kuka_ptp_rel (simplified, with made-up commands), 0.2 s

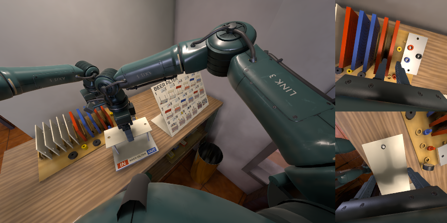R joints 109 -2 -111 82 -67 72 -28, 426 79 148, 0 0 -100, 96 27 0, 87. L joints 102 25 -116 65 -85 71 70, 631 219 133, 22 13 -97, 51 -86 0, 25. Torso joints 419. Base. Camera 111 -18 504, 73 -16 -67, -21 -98 0

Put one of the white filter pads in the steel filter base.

R: PTP_REL {A1 -1.34, A2 -0.34, A3 -0.97, A4 0.08, A5 -1.13, A6 -1.30, A7 0.44}
R: GRIP(78.9)
